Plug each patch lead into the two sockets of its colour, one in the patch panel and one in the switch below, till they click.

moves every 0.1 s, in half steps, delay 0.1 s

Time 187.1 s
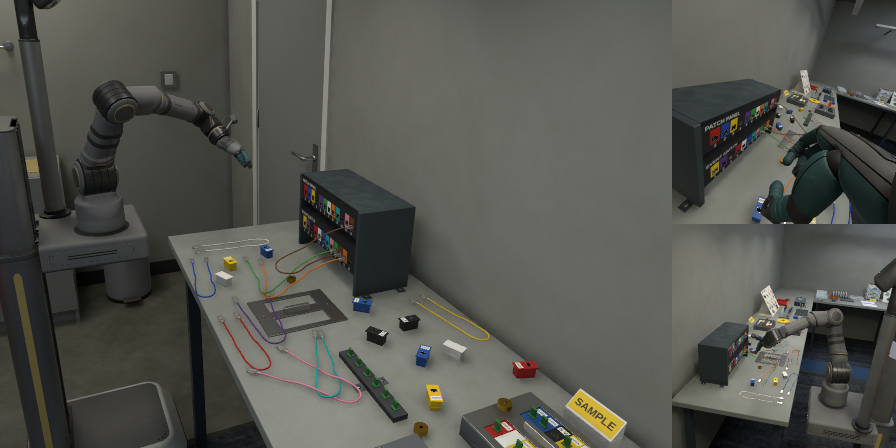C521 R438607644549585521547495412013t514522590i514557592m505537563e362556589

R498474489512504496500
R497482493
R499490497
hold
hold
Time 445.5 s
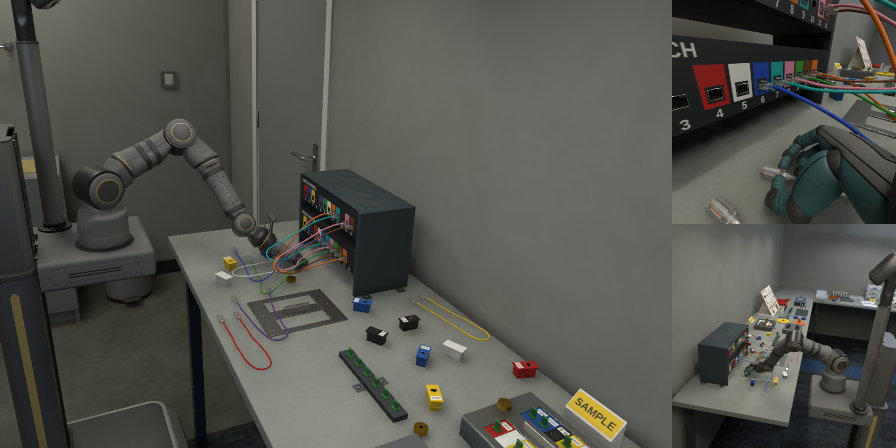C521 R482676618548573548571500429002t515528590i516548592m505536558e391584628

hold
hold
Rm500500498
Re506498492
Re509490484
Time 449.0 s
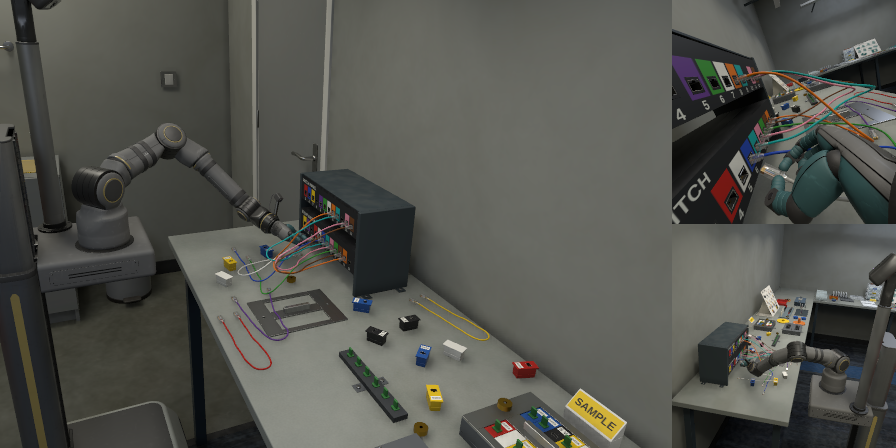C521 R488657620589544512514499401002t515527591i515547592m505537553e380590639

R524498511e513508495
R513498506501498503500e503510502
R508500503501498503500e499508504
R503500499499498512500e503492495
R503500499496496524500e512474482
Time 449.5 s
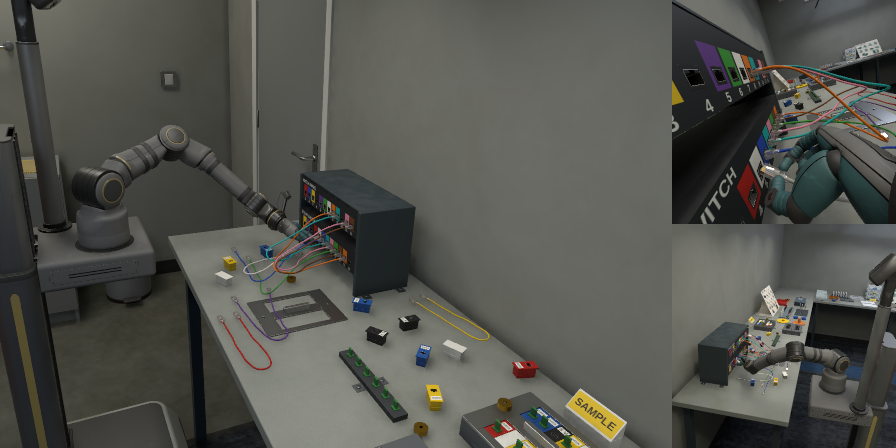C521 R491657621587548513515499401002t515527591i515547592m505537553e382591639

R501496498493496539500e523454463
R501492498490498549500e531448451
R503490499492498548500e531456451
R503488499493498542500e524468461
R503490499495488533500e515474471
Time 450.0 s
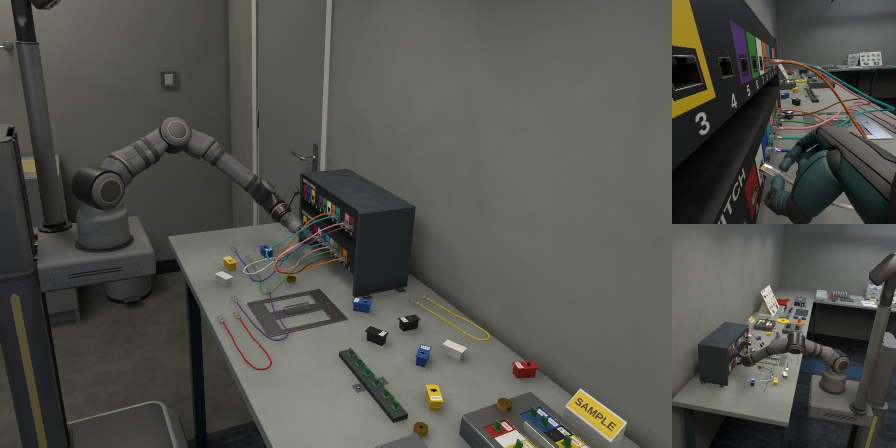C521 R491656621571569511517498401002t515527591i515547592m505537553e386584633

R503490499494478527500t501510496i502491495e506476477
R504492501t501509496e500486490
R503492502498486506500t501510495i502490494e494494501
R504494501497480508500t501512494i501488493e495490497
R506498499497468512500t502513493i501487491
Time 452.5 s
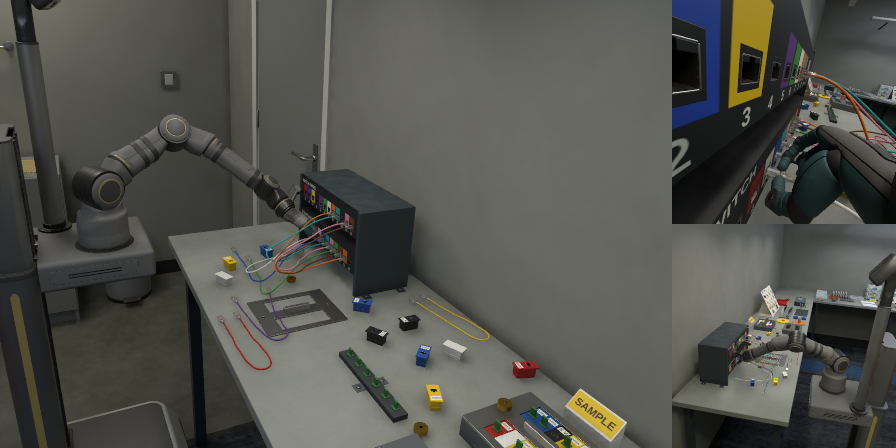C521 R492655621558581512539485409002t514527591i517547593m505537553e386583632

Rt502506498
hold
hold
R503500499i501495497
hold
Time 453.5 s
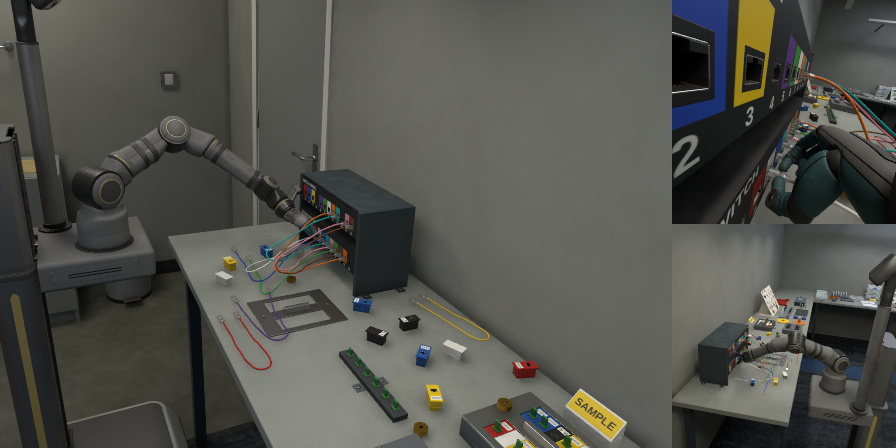C521 R493655621559580511538485409002t514527591i516547593m505537554e386583632

R506500502502500494500m500500499
R509500501504500491500
R512502503505500489500m500500499
R512502503504500491500
R512504503503500492500
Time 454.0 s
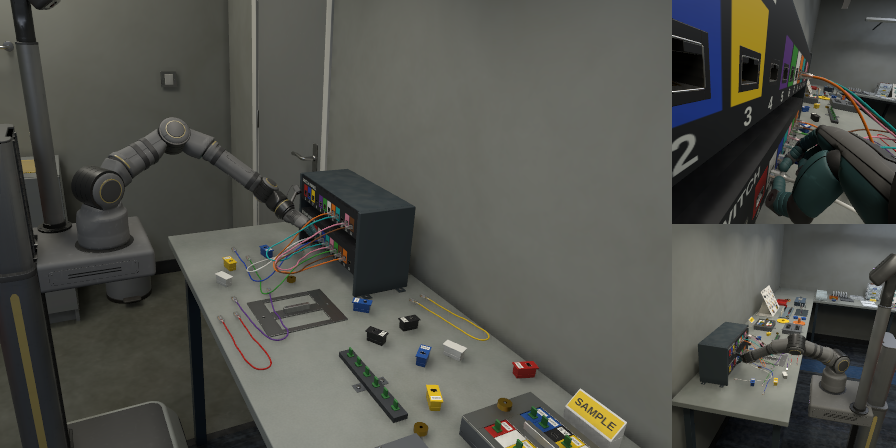C521 R493655622563576513537485409002t514527591i515547593m505538553e385585634

R512504503502500494500
R512504503502500497500
hold
hold
R503502499498500506500
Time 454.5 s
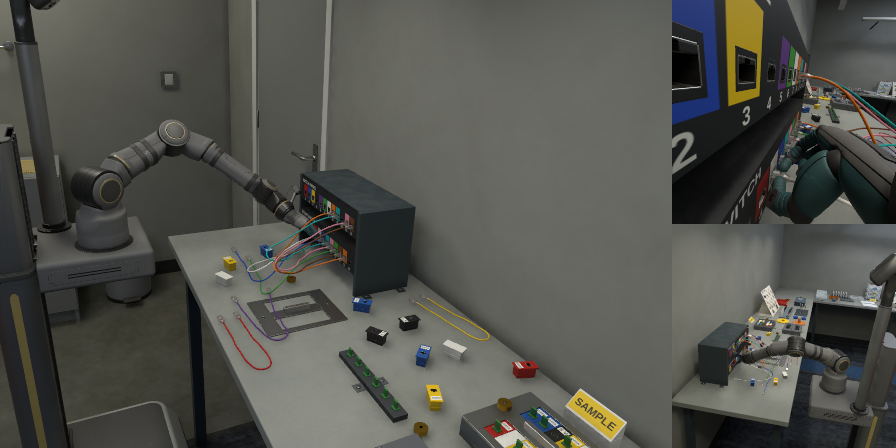C521 R494654622565575513537484408002t513527591i515547593m505538553e384587635

R498500496495500514500
R496500495494500515500
hold
R496500495498500506500
hold
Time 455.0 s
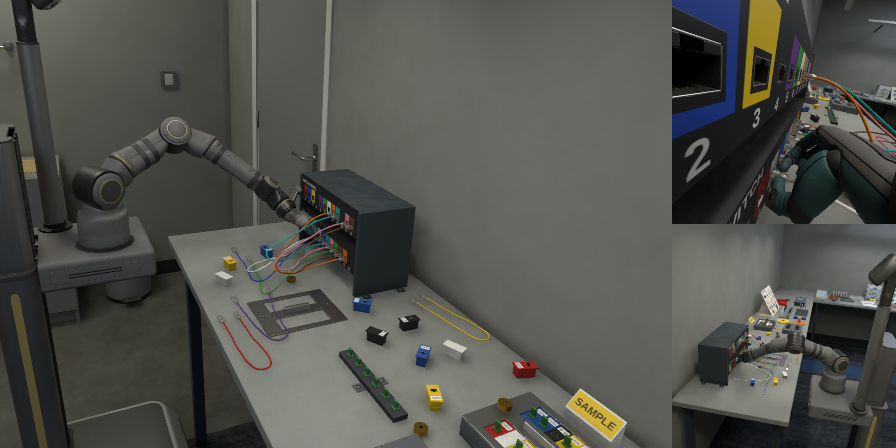C521 R494655622560579511538484409002t514527591i515547593m505538553e386584632

hold
hold
R499500497502502497500
R501500498502502494500t503514493i503487492
R501500498502500494500t501505498i501495498
R501500498502500497500t500499500i500501500
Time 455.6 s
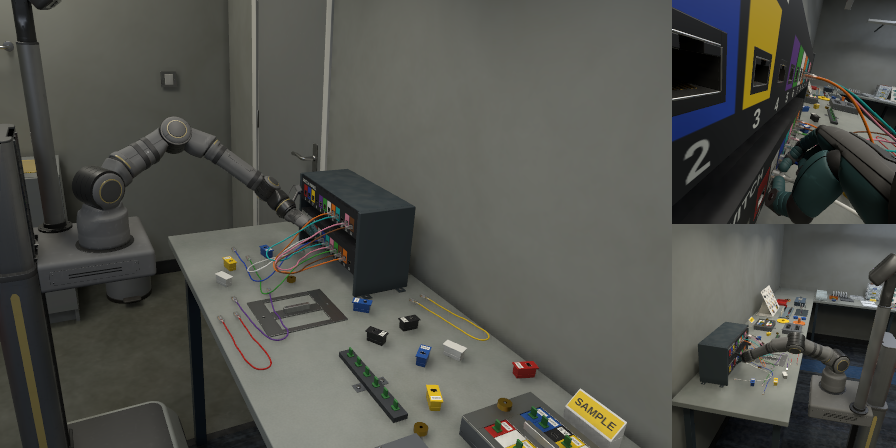C521 R494655622561579511538484409002t514527591i515547593m505538553e386584633

Rt500498500i500502500
Rt500498500
Rt500497500i499503500
Rt500495500i499507499m500500501
Rt500497500i499508499m500499505
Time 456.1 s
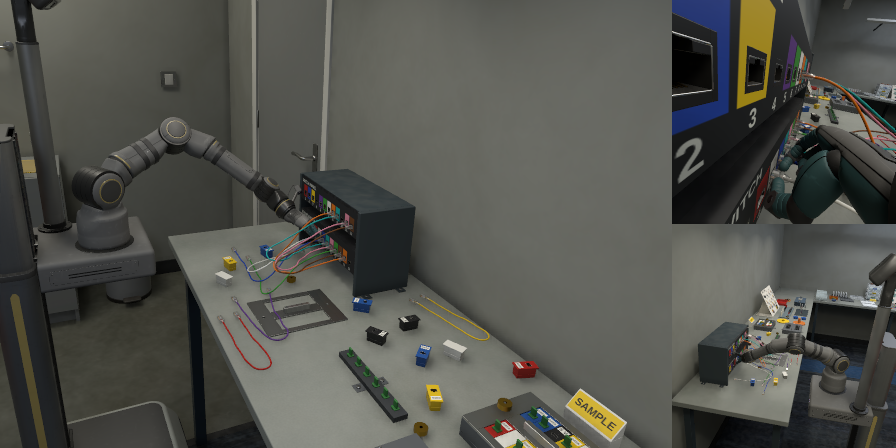C521 R494655622561578512538485409006t514525591i515549593m505538553e386584633

Rt500500499i499508499m500498506
Ri499505499m500499506
Rt501502500m500500505
hold
hold
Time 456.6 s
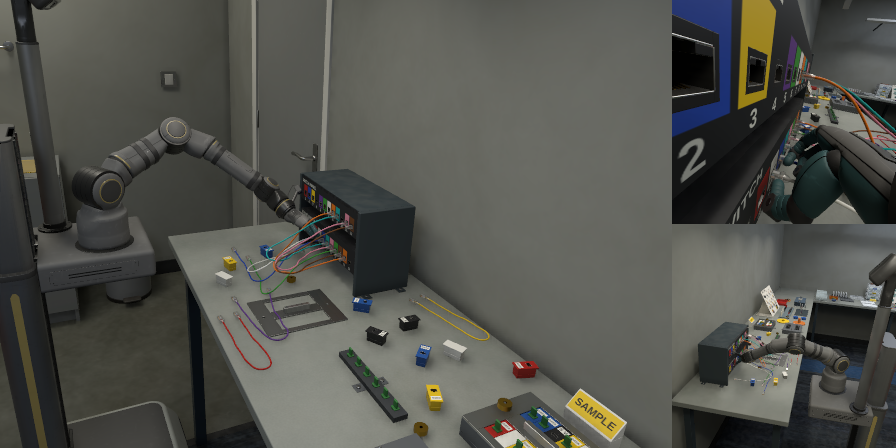C521 R494655622562578512538484409010t514524590i514557590m505536561e386584633

Ri500500501m500500501
R498498499
R492486497i500499502
R485472494t499498500i499502501
R468454490i500501500
R451440486
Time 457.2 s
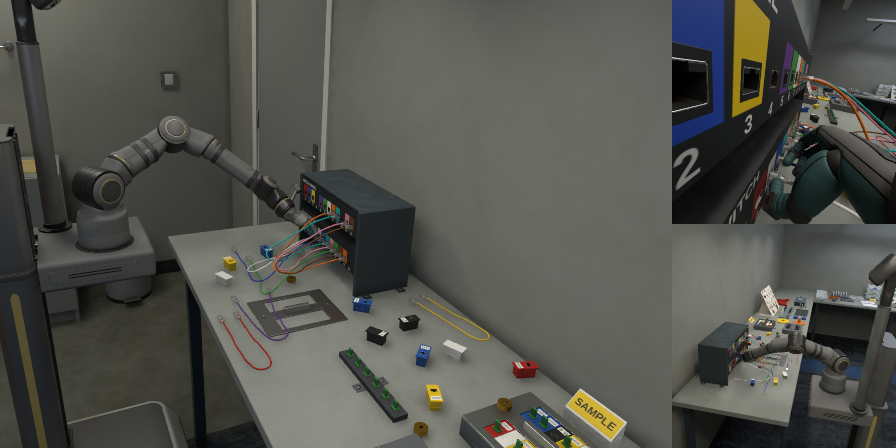C521 R492652621562578512538485409011t515524591i514557592m505536562e383581633

R435420482i500499500
R423402481
R416382484
R417370487e406402443
R425372490e415412430
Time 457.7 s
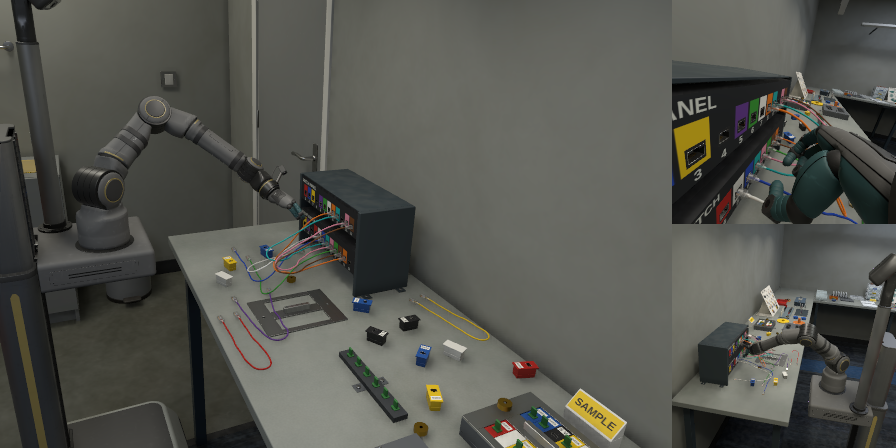C521 R478633618562578513538484409012t514522591i514557592m505536562e367563627

R435384492e428426424
R453410494e448446431
R466436496e468464444
R482464498
R492482497
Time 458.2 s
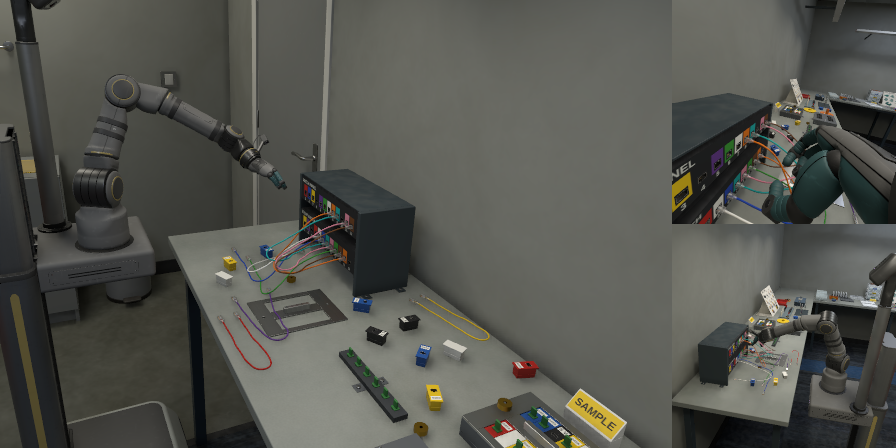C521 R467614617561578513538485409012t514522591i514557592m505536562e356552614

hold
hold
hold
R502500501
R499496502
R493488503
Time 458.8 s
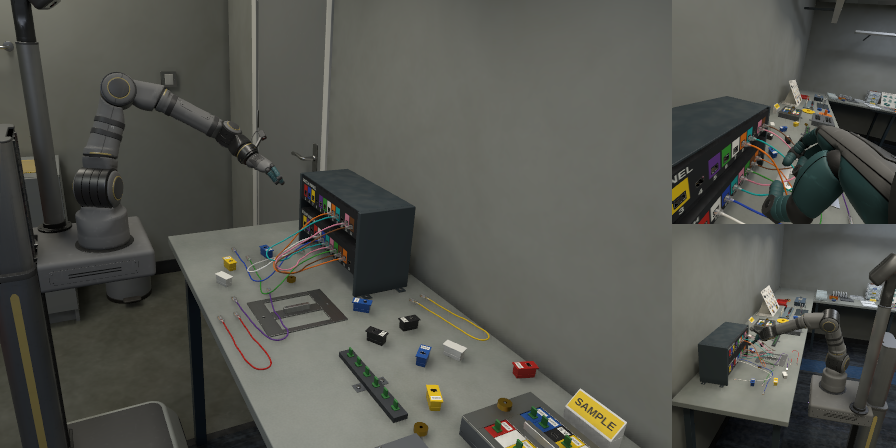C521 R466612617562578512538485409012t514522591i514557592m505536562e356552614

R486478503503500499500
R478466504504498501500e491478446
R471458504506498502500e491472421
R464452502508496503500e496470400
R461454497507496505500e503476386
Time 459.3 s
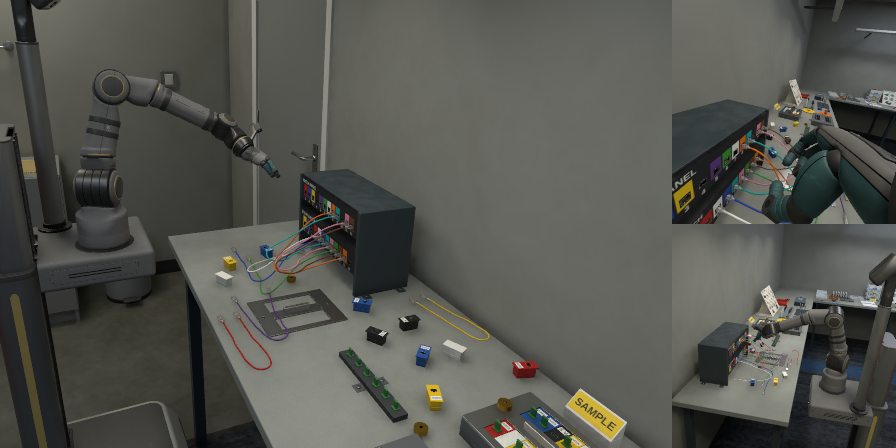C521 R461605618561578515539487409012t514522591i514557592m505536562e354547602

R460458494508496506500
R462468491507496507500e527498368
R469478488507496507500e541510370
R475490487507496507500e552524378
R481500489506496509500e561534389
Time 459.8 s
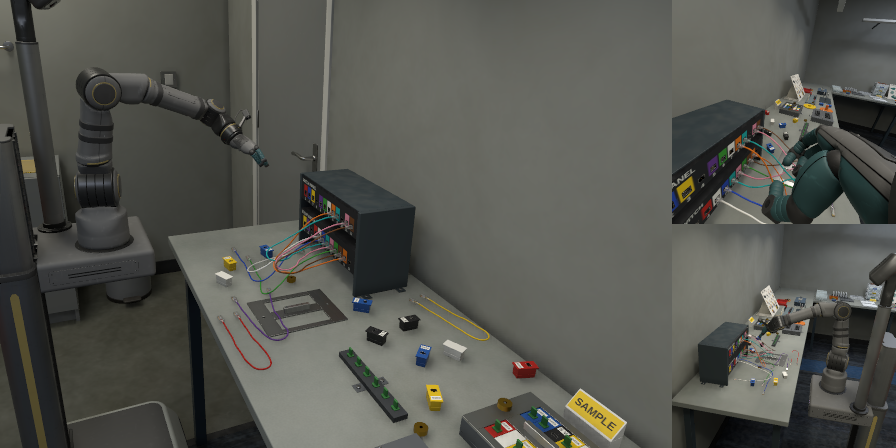C521 R454599617557579521542494409012t514522591i514557592m505536562e360547576

R484510491506496509500e565542406
R489514495504496508500e562544424
R492518497504496508500e555542441
R494516501e544534460
Re531524475
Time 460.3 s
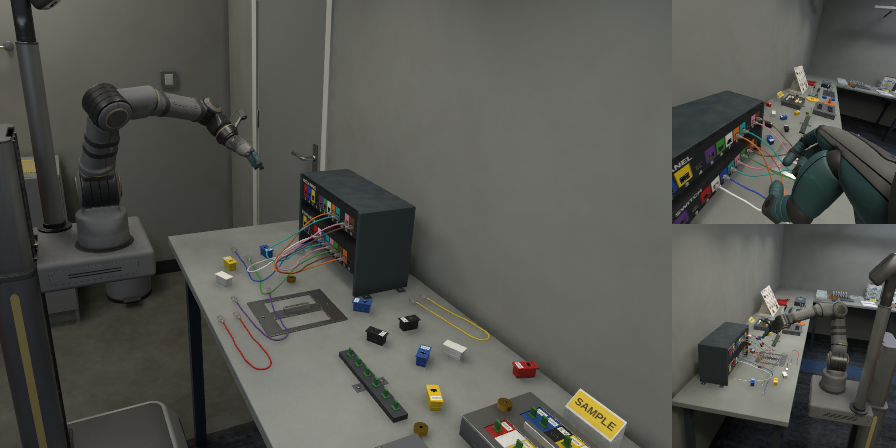C521 R451601616552582525545499411012t514522591i514557592m505536562e371555561

R499506502
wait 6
R502500501
hold
hold
hold
R508528498501498498500
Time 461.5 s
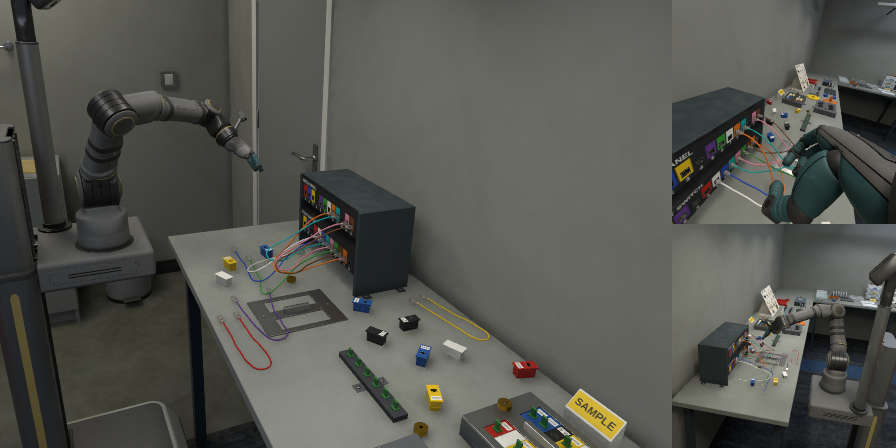C521 R451602616552582526545500411012t514522591i514557592m505536562e374557559

R515560496502496497500
R522596493503494495500
R527620489505494493500
R530636489505492493500
R532644488506492492500e555530509
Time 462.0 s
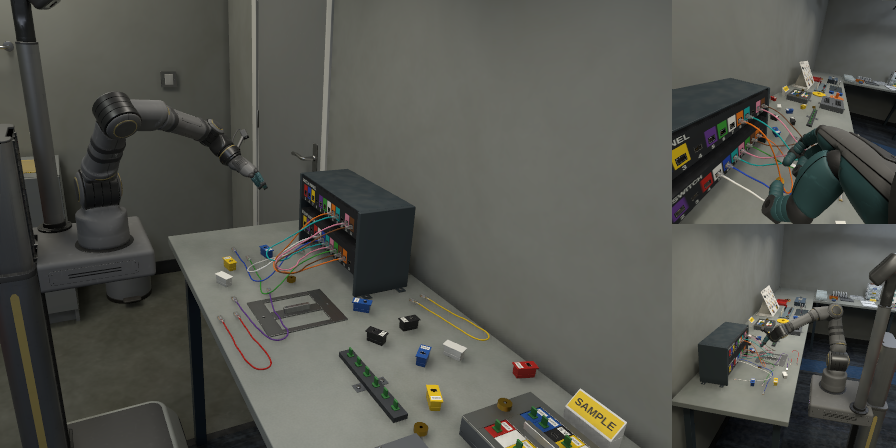C521 R455620615554579529548500412012t514522591i514557592m505536562e378558560

R532652488507490493500e571546503
R534656489506490492500e583566499
R531652490506490492500e584576497
R528638490505492493500e577582497
R522606493505494493500
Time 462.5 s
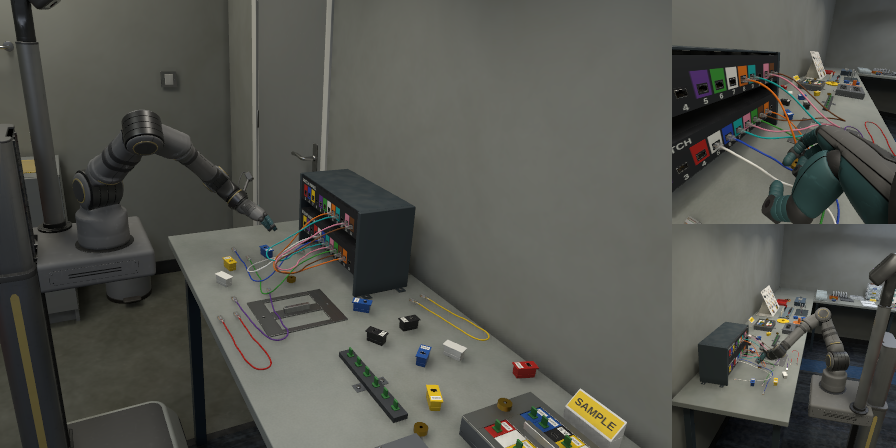C521 R461648613556575535553500415012t514522591i514557592m505536562e390567561

R513572495
R507538497
R504516498
hold
hold
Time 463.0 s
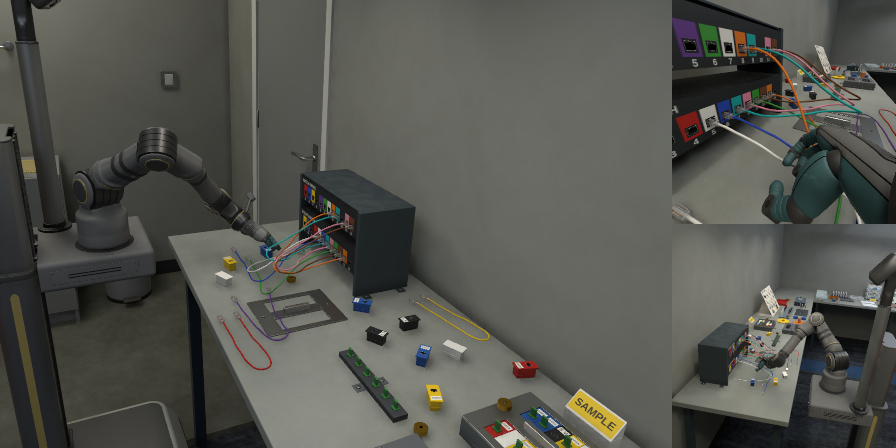C521 R464660612557573537555500416012t514522591i514557592m505536562e398577560

hold
R511508520
R522516539
R535526563
R543532575
R548536586500502500500e550562566
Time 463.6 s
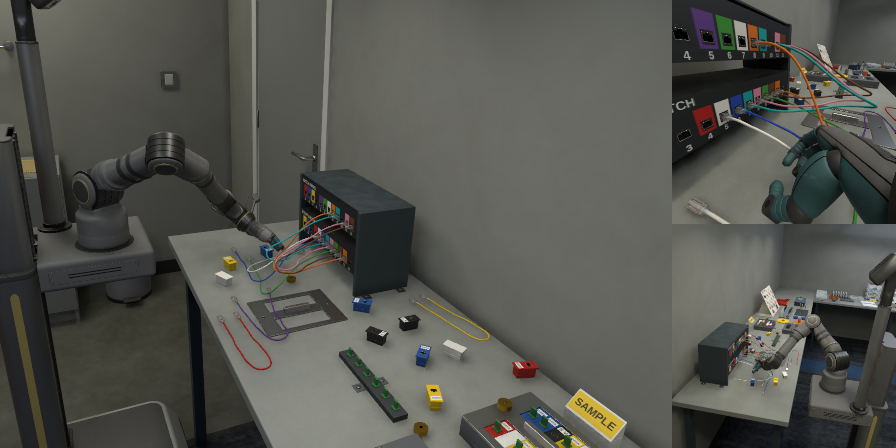C521 R468663620557573537554500416012t514522591i514557592m505536562e404582566

R548538586e546568568
R543540578e537562567
R538540565e528556558
R528540544
R519538525
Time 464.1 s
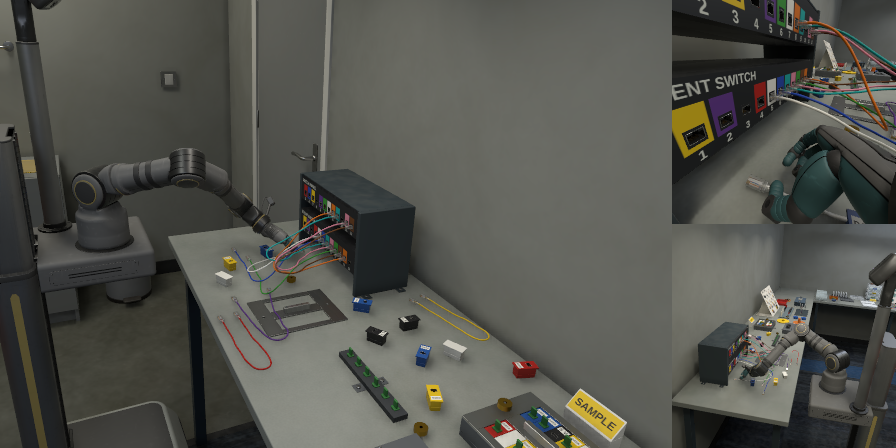C521 R477671635557574537554500416012t514522591i514557592m505536562e411594579

R512532511
R507522505
R504514501
hold
hold
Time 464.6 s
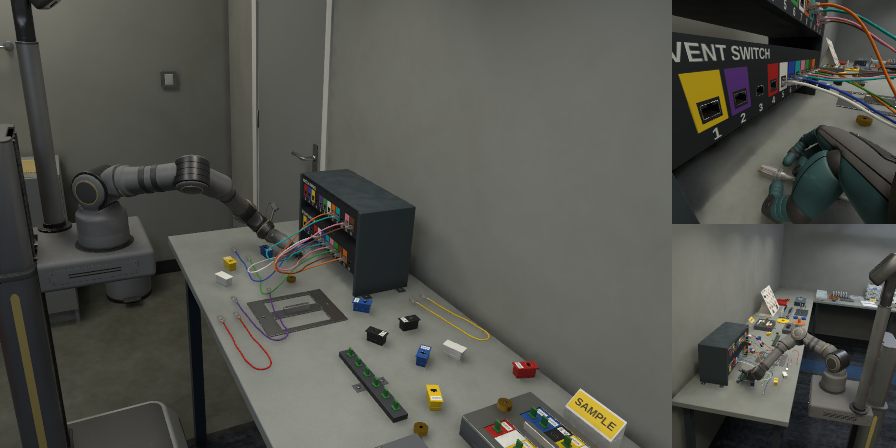C521 R478675636557573537554500416012t514522591i514556592m505536562e412598581

hold
Rt500505500i500495500
hold
hold
Ri501495500
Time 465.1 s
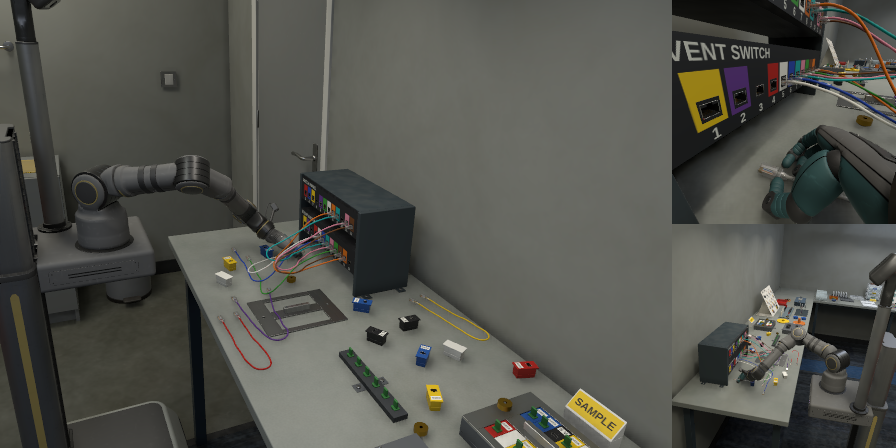C521 R478676636557573537554500416006t515526591i515552591m505536562e412598581

hold
Rt499502500i500495501
R500502500i500495500
Rt499501499i500497499
Rt501508496i502491495m500500498
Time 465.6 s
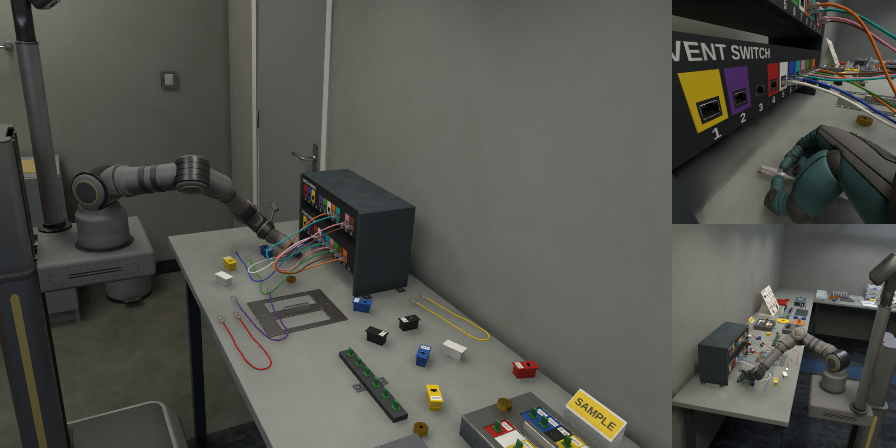C521 R478676636557573537554500416002t515527591i515548592m505536562e412598581

Rt501515492i503486491m500500497
Rt501516491i503485490
Rm500500497
Rm500500497
hold
Rm500500497
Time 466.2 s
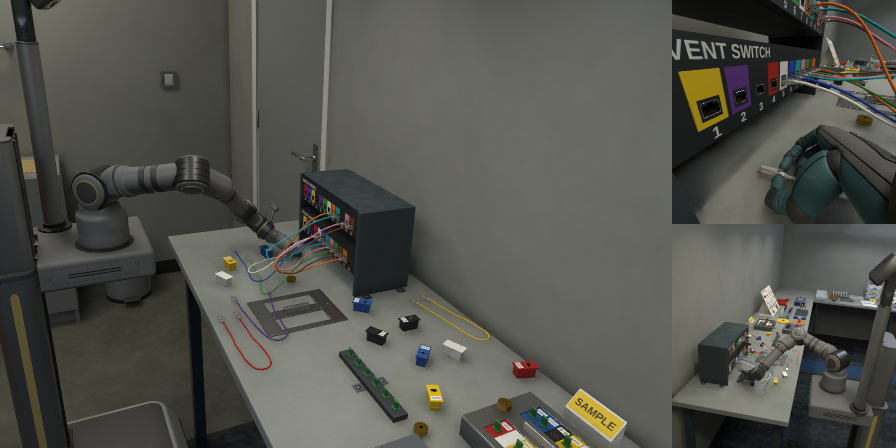C521 R478676637557573537554500416002t515528590i516547591m505537557e412598581

hold
hold
Rm500500498
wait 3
Rm500501499
R500500500
R500488500
R501470498500502500500
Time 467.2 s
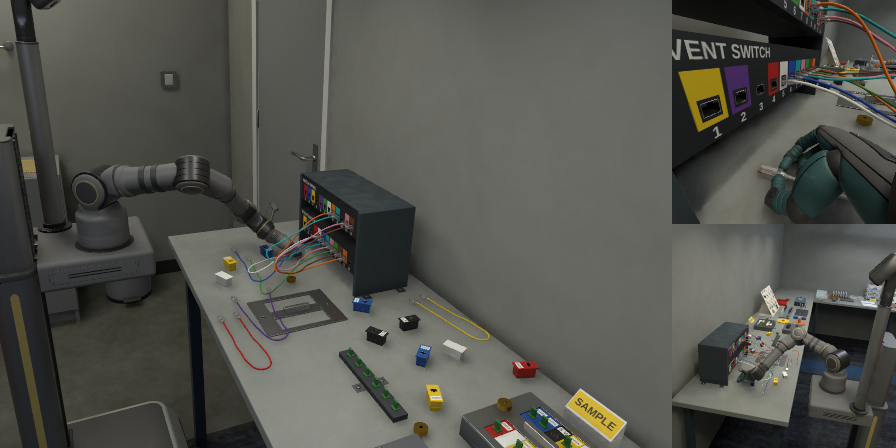C521 R478676637557573537554500416002t515528590i516547592m505538553e412598581

R501440488502506494500t501514492i502486491
R499416477504512491500t501510495i502490494
R498398457507520483500t501507497i501492496e478442468
R496386442508526478500e473440462
R497376427509532472500t501508496e468438459
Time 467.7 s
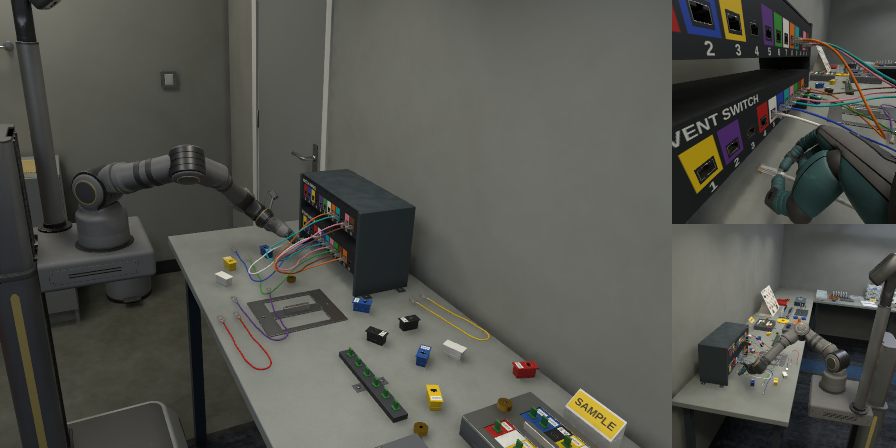C521 R478659631566568533546499411002t515528590i516547592m505538553e409588577

R496368417513538467500t501510495i502490494e462436460
R497364413514540466500t501511494i502489493e459436464
R500368412514542466500t501513493i502487492e458442469
R508392421512536469500t501514492i503486491
R520424431510530475500t502516491i503485490
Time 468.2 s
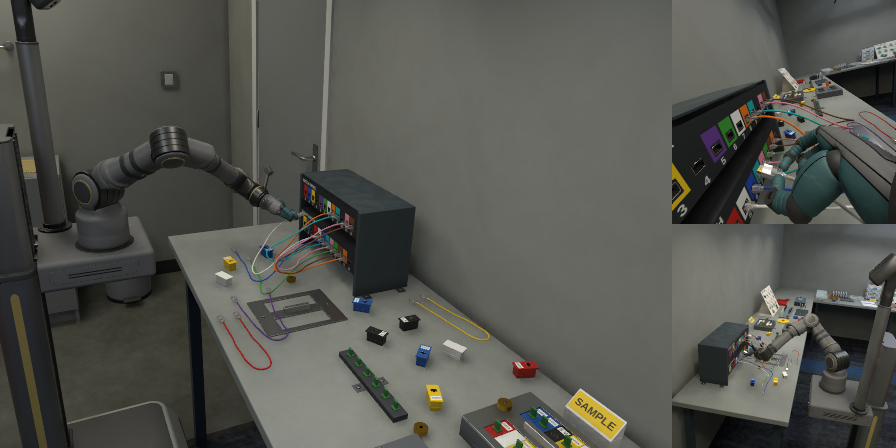C521 R479632614586548518521500402002t515528590i516547592m505538553e401576569

R536466447505520482500
R548500458503514488500t501513493i503488492
R548520470t500508496i501492495
R540526481
hold
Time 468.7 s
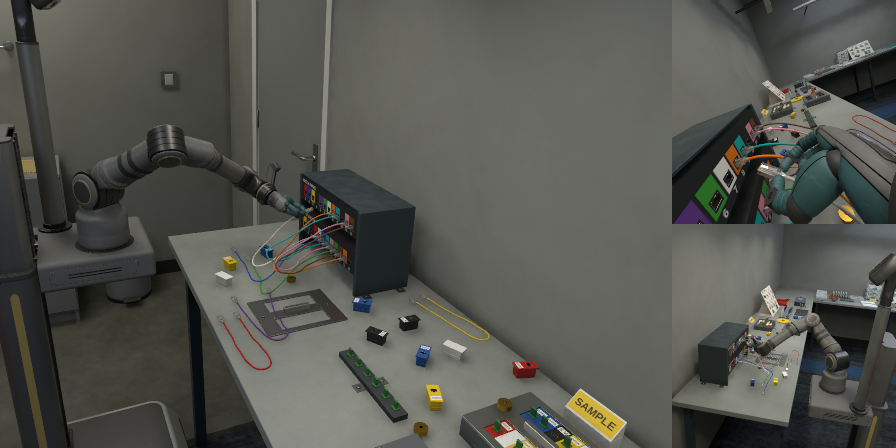C521 R487630605591540511511502401002t515528591i515547592m505538553e402578569

R512510496
hold
hold
R500500500
hold
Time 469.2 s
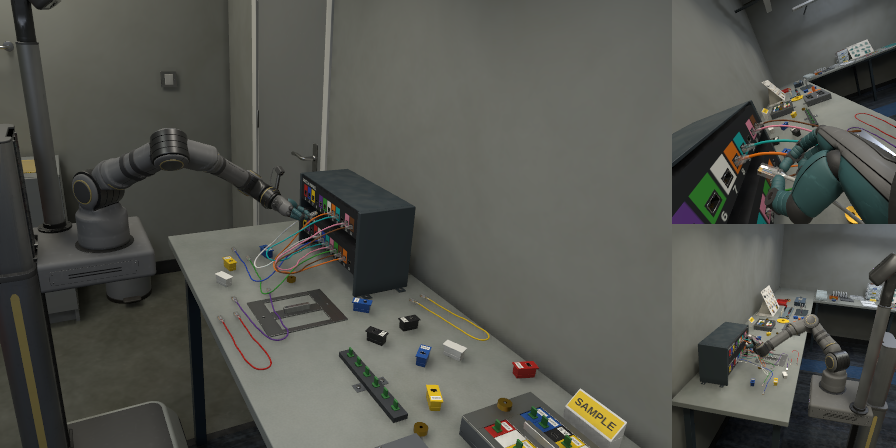C521 R488632605591540511511502401002t515528590i515547592m505538553e402579569

hold
R502498501
R517498507497500501500
R533498515496500499500
R542498519
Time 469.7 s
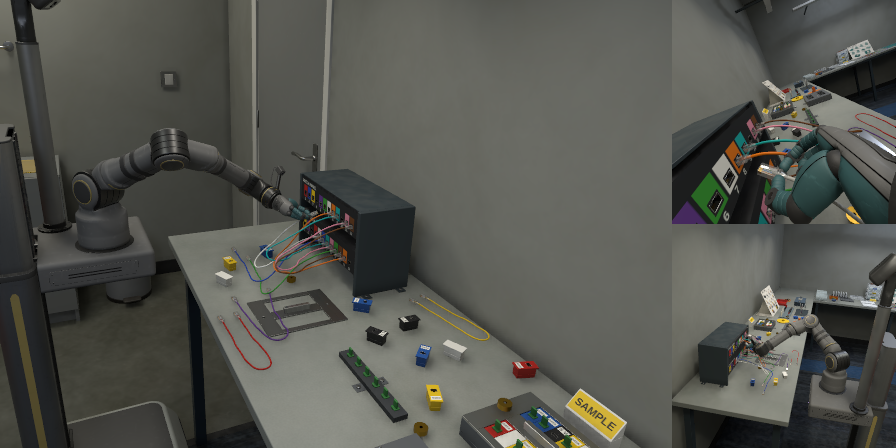C521 R490631606591540510511501401002t515528590i515547592m505538553e403580570

R542496519496500499500
R533498515
R522498510
R513500506
R506500502499500502500
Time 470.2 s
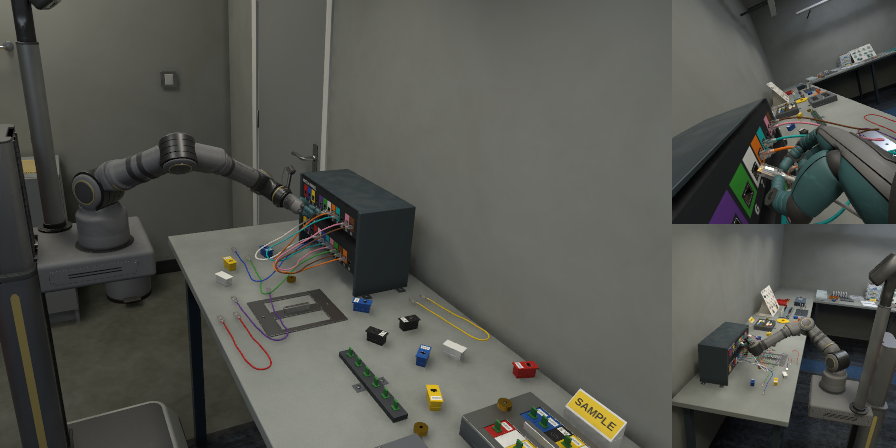C521 R497631609591540509511499401002t515528590i515547592m505538553e406583575

R504498501498498511500e501502496
R500498500496496524500
R500496500493496539500
R500492500490498549500
R500490500490498554500
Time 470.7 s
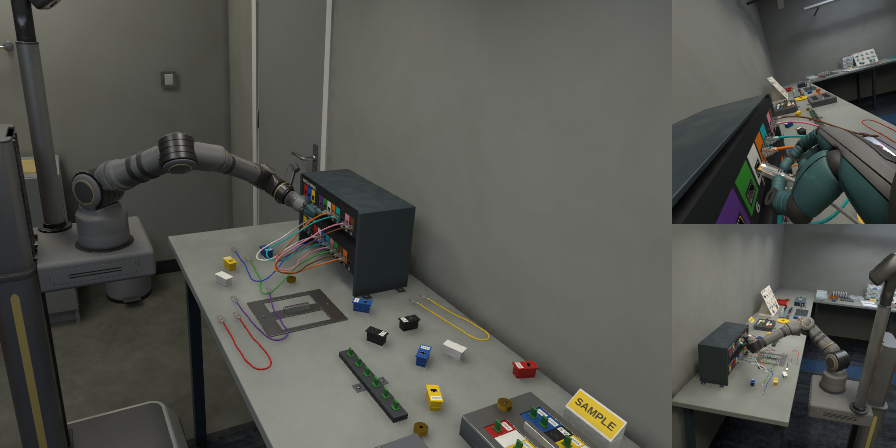C521 R497631608583556509512497401002t515528590i515547592m505538553e406582574

R502488501490498554500
R502488501492496543500
R502490501495494533500
R502490501495488521500
R504492501497482515500i502492496
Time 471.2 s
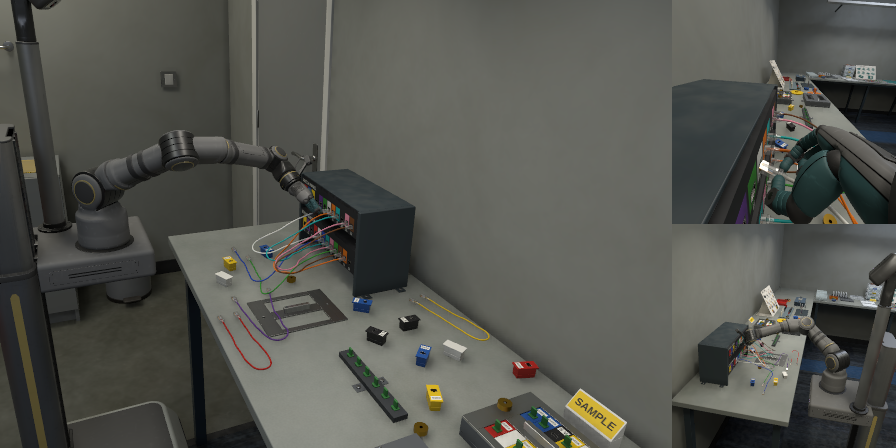C521 R496630609563577507517496401002t515528590i515547592m505538553e406581577

R506494499498468506500
R507496497501458498500t501509496i502491495e480486448
R508498496502456494500t501511495i501489494
R505500496502462494500t501508497i501491495
R504498498502474497500
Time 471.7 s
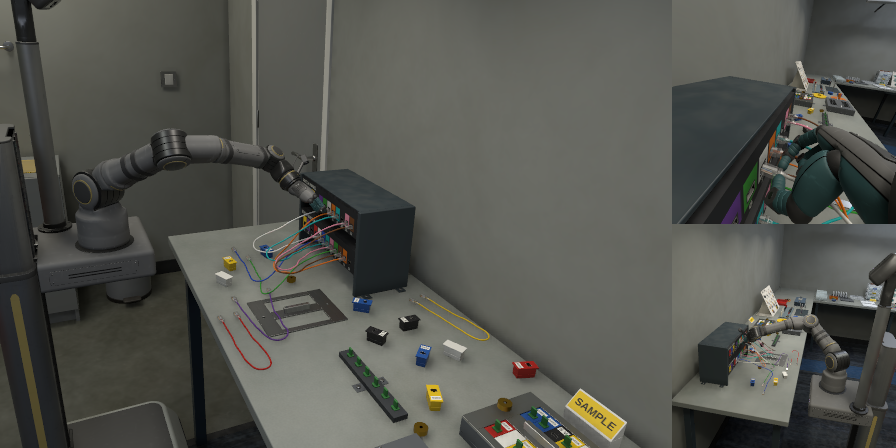C521 R497629608559578520538496407002t515528590i519548593m505538553e403579570

R507500500t501509496i498489493
R508502503501498498500t501511495i499488492
R508504503501508498500t502513493i500486490
R508504503500510500500t502514492i500485489
R507504500t504516491i503484488
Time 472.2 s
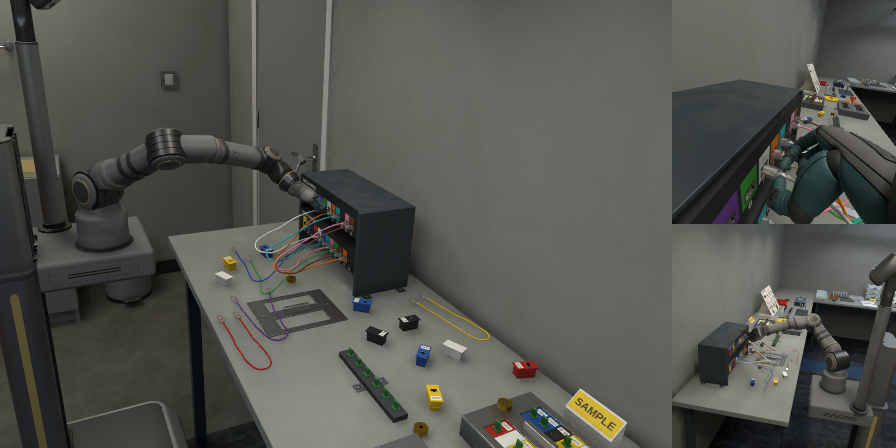C521 R497629608559577524542496409002t514528591i515547592m505538553e402578567

hold
hold
Rt503517490
hold
hold
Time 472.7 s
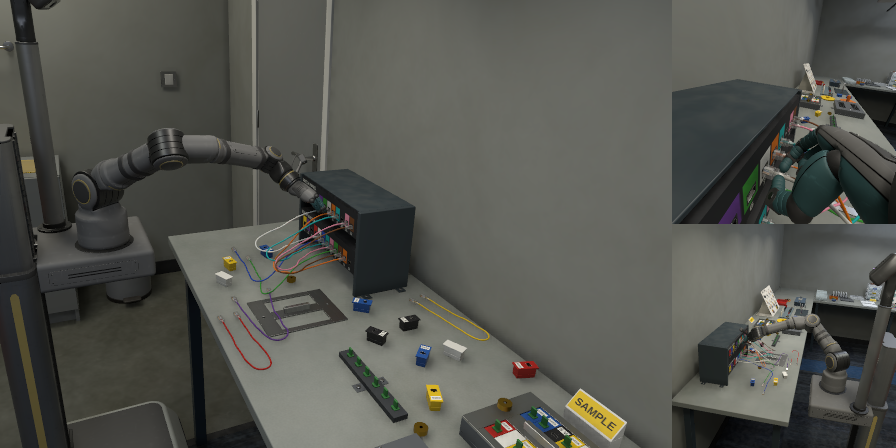C521 R498628608559577523541496409002t515528591i515547592m505538553e402578568

R506504499500502500500
R504504501493504495500t503514493i503488492
R504504501486508493500t502511494i502490493
R506504502480510491500t502509496i502491495
R507502500480510491500t502508496i502492495
Rt501507497i500493496
R508500503t501506498
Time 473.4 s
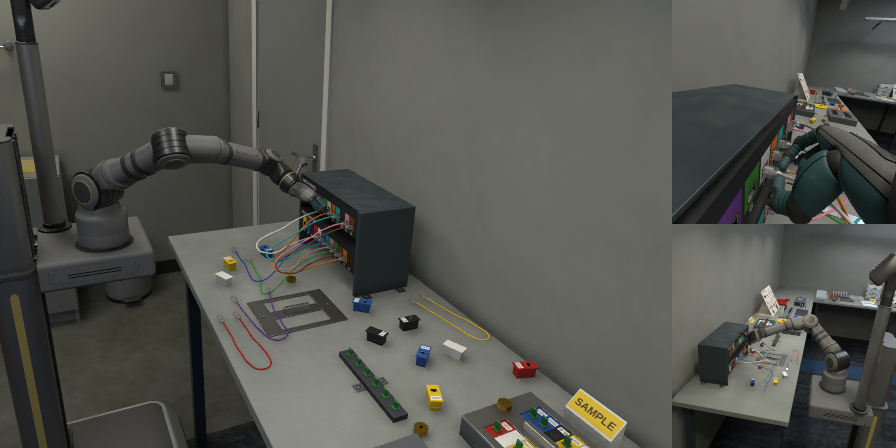C521 R498629608564576512536484408002t515528590i517547592m505538553e403579572

Ri499494496
Rt502505498
Ri501495497
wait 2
Rt502509497i502492495m500500501
Rt503514493i503487491
R506502502t503516491i504485489
R509500504t502517491i503484488
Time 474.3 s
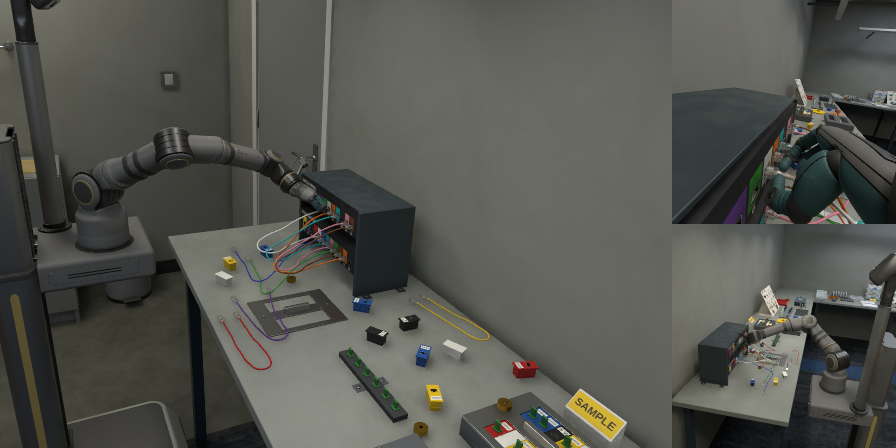C521 R498629608565576511536483408002t515528590i515547592m505538553e404579573

R512502503i504484489m500500499
R514502505
R515504506
R517504507
hold
